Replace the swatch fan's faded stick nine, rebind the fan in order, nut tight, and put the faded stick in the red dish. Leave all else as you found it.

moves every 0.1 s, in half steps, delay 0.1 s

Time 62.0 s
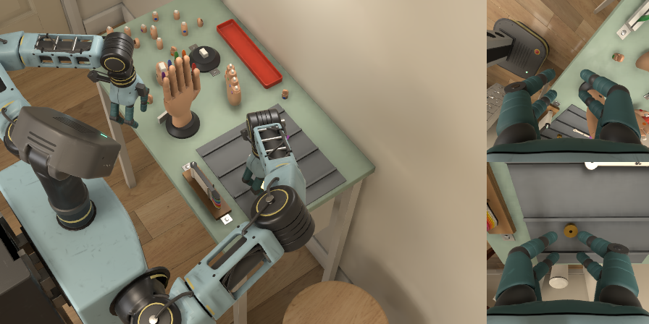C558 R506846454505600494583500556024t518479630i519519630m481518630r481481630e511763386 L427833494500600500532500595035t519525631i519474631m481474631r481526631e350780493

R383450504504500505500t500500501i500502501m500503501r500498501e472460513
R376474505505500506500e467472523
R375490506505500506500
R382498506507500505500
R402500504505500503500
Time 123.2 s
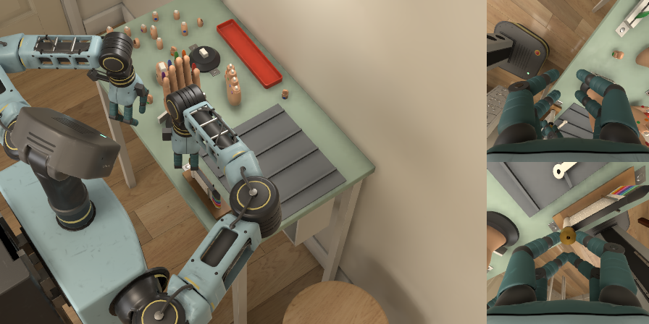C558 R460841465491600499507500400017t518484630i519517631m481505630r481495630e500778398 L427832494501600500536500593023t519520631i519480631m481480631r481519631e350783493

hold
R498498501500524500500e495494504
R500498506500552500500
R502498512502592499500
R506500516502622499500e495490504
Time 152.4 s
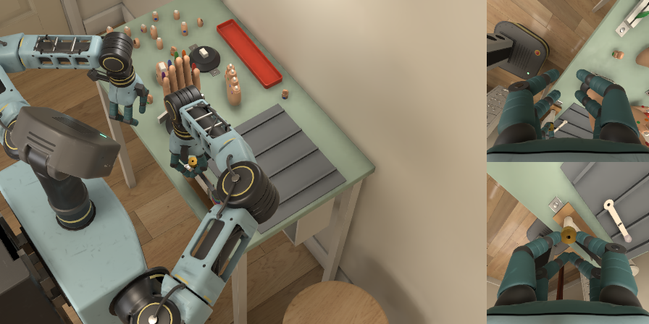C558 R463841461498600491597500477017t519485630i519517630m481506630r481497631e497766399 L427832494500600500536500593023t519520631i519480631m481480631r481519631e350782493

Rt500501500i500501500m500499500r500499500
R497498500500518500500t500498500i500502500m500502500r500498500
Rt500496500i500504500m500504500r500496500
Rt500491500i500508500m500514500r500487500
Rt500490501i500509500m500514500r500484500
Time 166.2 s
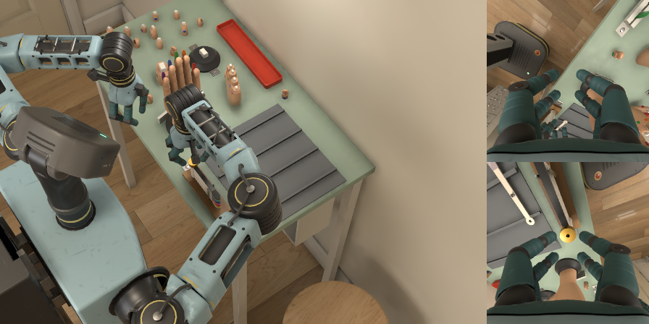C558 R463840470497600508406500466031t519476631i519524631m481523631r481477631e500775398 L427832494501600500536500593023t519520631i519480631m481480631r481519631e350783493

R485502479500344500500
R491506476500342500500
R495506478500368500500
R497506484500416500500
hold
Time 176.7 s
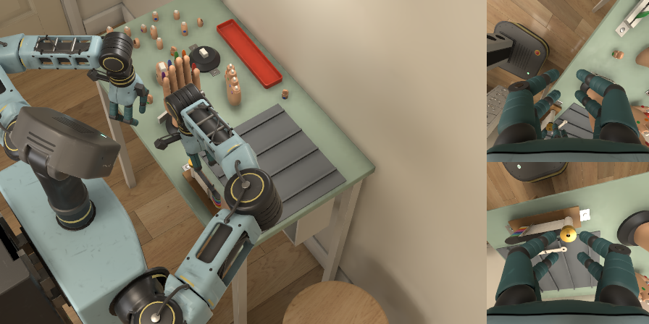C558 R469840467507600504451500587031t518476631i519524631m481523631r481477631e499771398 L427832494501600500536500593023t519520631i519480631m481480631r481519631e350783493

R481498511500342500500e501516502
R477498507500342500500e501516502
R476498502500344500500e501518502
R476498497500344500500e503516497
R477500491500344500500e500518503
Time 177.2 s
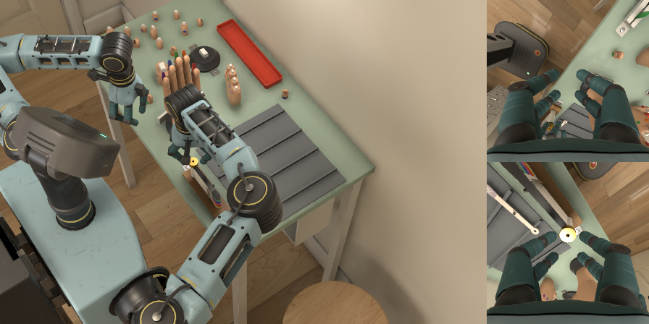C558 R464840470500600508400500496031t518476631i519524631m481523631r481477631e500773398 L427832494501600500536500593023t519520631i519480631m481480631r481519631e350783493

R478500487500342500500e502518499
R480498483500342500500e502516499
R485502479500342500500e500514500
R491506476500344500500e500514500
R495508478498370501500e499512498
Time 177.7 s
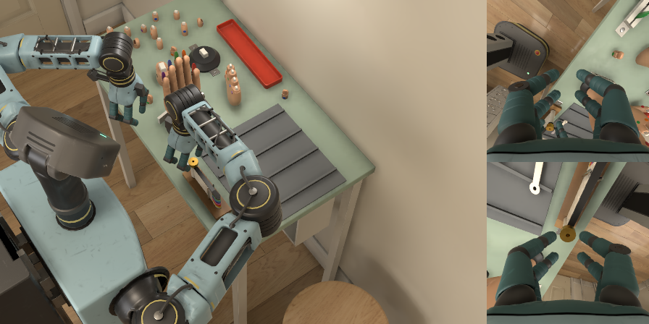C558 R460840467493600504458500409031t518476631i519524631m481523631r481477631e500777398 L427832494501600500536500593023t519520631i519480631m481480631r481519631e350783493

R497506484498416501500
hold
hold
hold
hold
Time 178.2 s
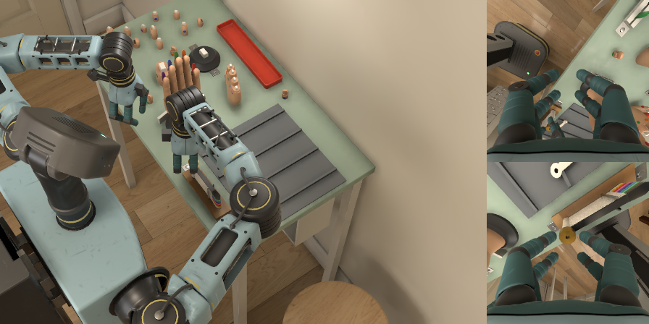C558 R460841465492600499504499400031t518476631i519524631m481523631r481477631e500778398 L427832494501600500536500593023t519520631i519480631m481480631r481519631e350783493

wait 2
Rt500506500i500495500m500496500r500505500
hold
R500498497t500506499i500495500m500496500r500505500
Rt500506499i500495500m500496500r500505500
Rt500501500i500495500m500496500r500505500
Ri500501500m500496500r500505500
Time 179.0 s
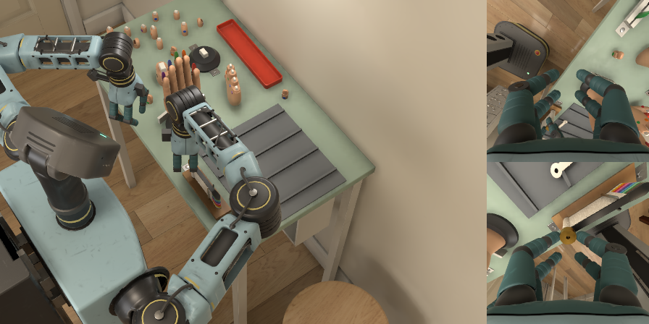C558 R460841465492600499504499400020t518482631i519519631m481517631r481484631e500778398 L427832494501600500536500593023t519520631i519480631m481480631r481519631e350783493

Rm500496501r500505500
Ri500501500m500496501r500505500
Rm500496500r500505500
Rm500494500r500505500
Rm500494500r500505500
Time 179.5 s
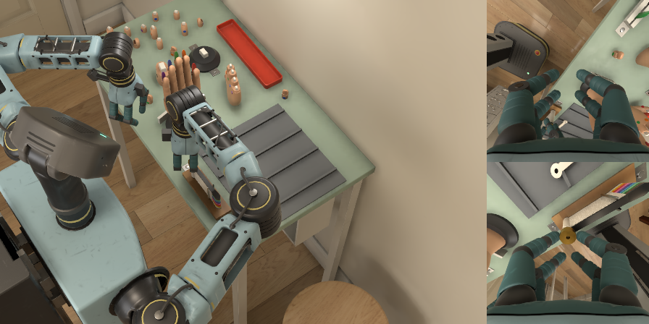C558 R460841465492600499504499400022t518482632i519520631m481512631r481491631e500778398 L427832494501600500536500593023t519520631i519480631m481480631r481519631e350783493

Rm500495500r500505500
Rm500495500
Rt500510496i500486495m500488494r500512494
Rt500518492i500474488m500477485r500523485
Rt500524488i500466481m500469477r500531477
hold
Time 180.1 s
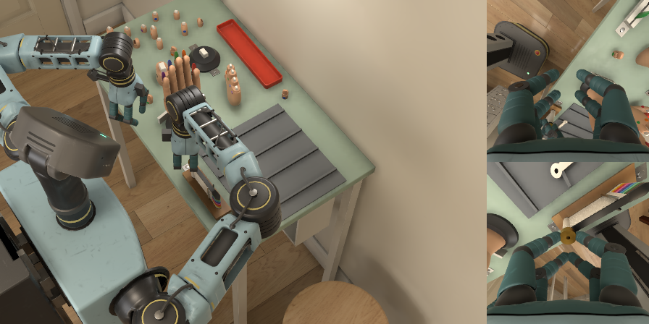C558 R460841465491600499504499400017t518484630i519517631m481506630r481496630e500778398 L427832494501600500536500593023t519520631i519480631m481480631r481519631e350783493

Rm500470479r500529479
hold
Rt500521490
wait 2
Rt500528485i500459472m500463469r500536469
R500498497503502500500t500529483i500457469m500461466r500538466
R500498500503514500500t500530483i500457468m500461465r500538465
R500498503500530500500
R501498507500552500500
R502498509500566500500
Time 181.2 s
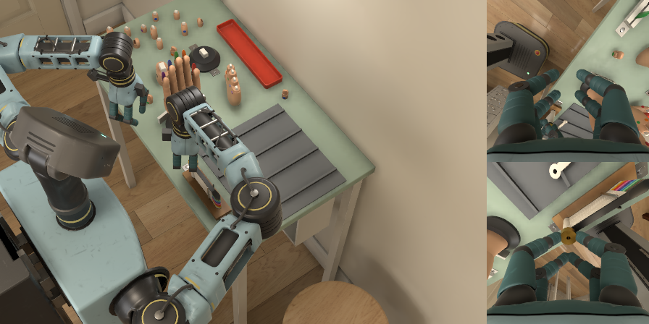C558 R460841465491600500495500400016t518485630i519517630m481505630r481496630e500778398 L427832494501600500536500593023t519520631i519480631m481480631r481519631e350783493

R503498510502576499500
R505498509502578499500e497492503
R505498509500580500500e495490504
R506498508500580500500e499488498
R508498506500580500500
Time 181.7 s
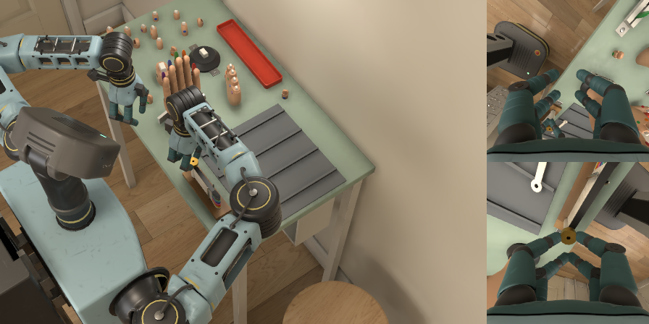C558 R461841468493600504446500416016t518485630i519517630m481505630r481496630e500777398 L427832494501600500536500593023t519520631i519480631m481480631r481519631e350783493

R510498505502580499500
R510496505502580499500
R510496502502578499500
R508498501500570500500
R507498499500558500500e497492503
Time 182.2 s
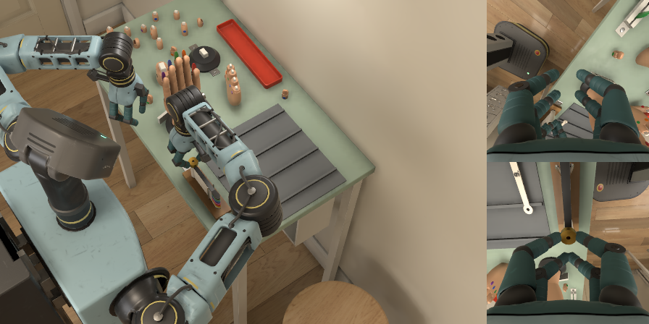C558 R463841469496600508412500453016t518485630i519517630m481505630r481496630e500776398 L427832494501600500536500593023t519520631i519480631m481480631r481519631e350784493

R506498498500538500500
hold
hold
hold
hold
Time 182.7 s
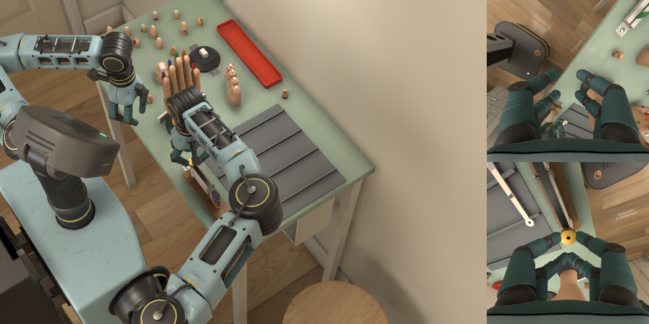C558 R464841470498600508402500478016t518485630i519517630m481505630r481496630e501775398 L427832494500600500536500593023t519520631i519480631m481480631r481519631e350783492

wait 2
R502498499502514499500
R504498499502528499500
R507498499502544499500
R509498498500554500500
R510498497500562500500e494490505
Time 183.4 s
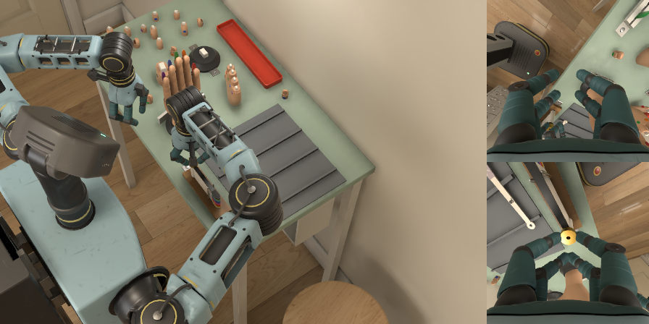C558 R465841470499600509400500493016t518485630i519517630m481505630r481496630e501775398 L427832494501600500536500593023t519520631i519480631m481480631r481519631e350783493

R509498495500566500500i499456467
R509498495500566500500
R508498494500566500500
R508498494499558498500
R506498492499548498500
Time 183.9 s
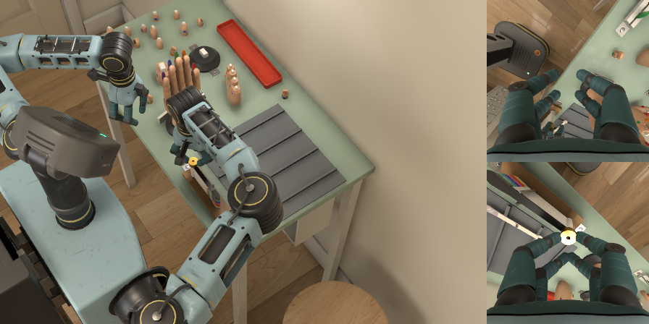C558 R467841469503600508407499538016t518485630i519517630m481505630r481496630e500773398 L427832494501600500536500593023t519520631i519480631m481480631r481519631e350783493

R503498495499532498500
hold
hold
hold
hold
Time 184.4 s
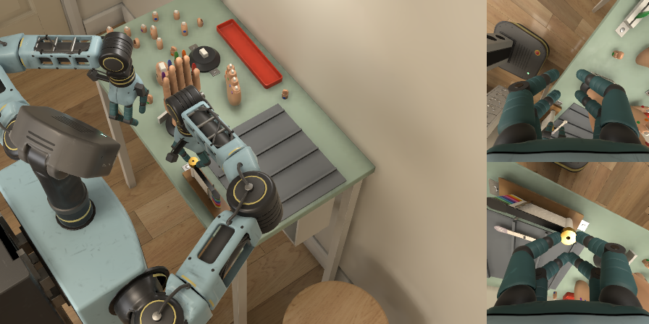C558 R467841469505600507416500554016t518485630i519517630m481505630r481496630e500773398 L427832494501600500536500593023t519520631i519480631m481480631r481519631e350783493

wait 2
R502498496502512499500
R503498495502526499500
R506498492500544500500e497490500
R507498489500556500500
R507498489500562500500
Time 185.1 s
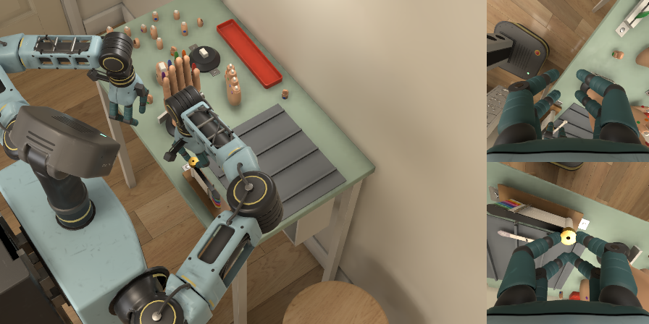C558 R468841468506600507425500566016t518485630i519517630m481505630r481496630e500772398 L427832494501600500536500593023t519520631i519480631m481480631r481519631e350783493

R505498488500566500500t501529484i499456467
R505498488500566500500i499456467
R504498489500566500500i499456467
R501498489499558498500i499456467
R501498489499548498500i499456467
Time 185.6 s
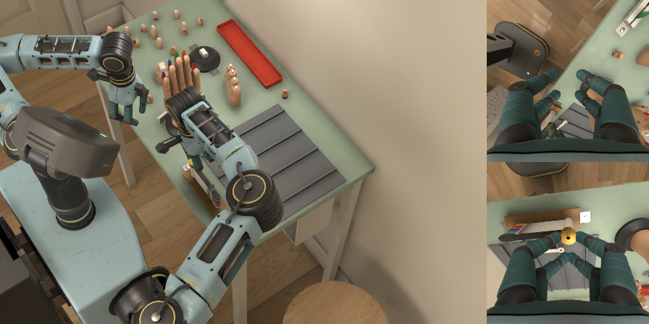C558 R469841467508600504457500590016t518485630i519517630m481505630r481496630e500772398 L427832494501600500536500593023t519520631i519480631m481480631r481519631e350783493

R501498492500532500500i499456467e494494505
Ri499456467
R499498496500506500500i499456467
Ri499456467
Ri499456467
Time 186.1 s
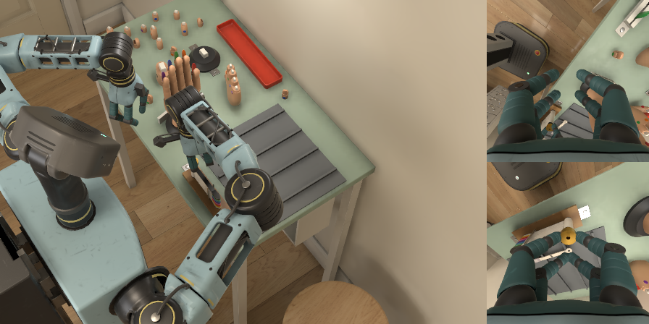C558 R469841466508600502478500598016t518485630i519517630m481505630r481496630e499771398 L427832494501600500536500593023t519520631i519480631m481480631r481519631e350783493

Ri499456467
Ri499456467
Ri499456467
Ri499456466
Ri499456466
Ri499456466
